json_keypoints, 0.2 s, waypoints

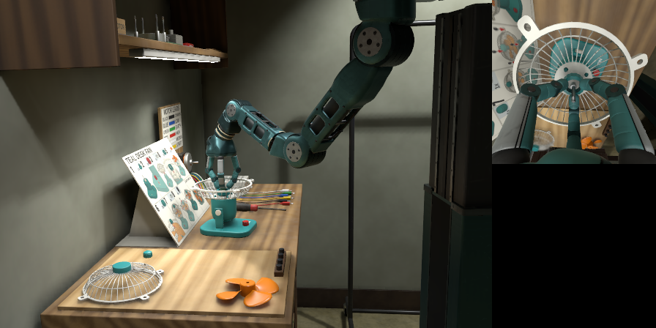R 464 -375 147, 0 0 -100, -84 54 1, 21, tips 0 -20 152, 17 10 152, -16 9 152. Base. Camera 382 1102 495, 1 -98 -19, -100 0 -3
{"arm": {"points": [465.0, -375.4, 267.4, 481.9, -386.3, 147.3, 447.1, -363.9, 147.5], "thumb": [0.0, -19.6, 152.3], "index": [16.6, 9.6, 152.3], "middle": [-15.8, 9.1, 152.3]}, "base": [0.0, 0.0, 0.000]}

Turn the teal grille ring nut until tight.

{"arm": {"points": [466.3, -375.9, 270.9, 486.9, -383.6, 150.8, 444.3, -367.7, 151.1], "thumb": [0.0, -19.4, 152.3], "index": [19.0, 11.3, 153.8], "middle": [-18.3, 10.6, 153.8]}}
